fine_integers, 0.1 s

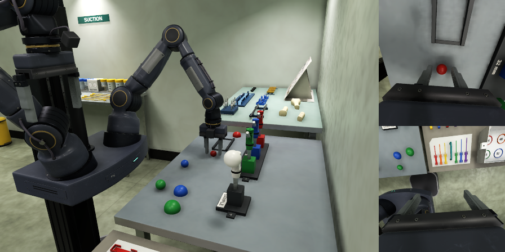R 271 -330 1159, 0 0 -100, 0 -100 0, 110. L 435 276 822, 0 0 -100, 100 0 0, 48. Base. Camera 769 -735 1294, -38 87 -31, 92 39 -4
27085,-32975,115907,31413,5,-32,11000,43450,27562,82242,22185,22239,-85,4834,0,0,0

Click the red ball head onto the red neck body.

27091,-32972,115907,31411,4,-18,11000,43442,27529,82265,22182,22240,-82,834,2,-3,0
